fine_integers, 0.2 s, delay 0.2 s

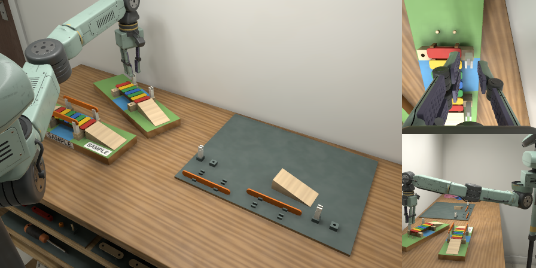R 876 222 114, 1 0 -100, 92 -38 1, 24. Base. Camera -32 -551 693, 71 38 -60, 49 -87 2
87611,22227,11372,26076,17456,80,2431,0,0,0

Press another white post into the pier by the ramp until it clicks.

85697,16698,14013,26042,17514,77,2832,1,-21,-1
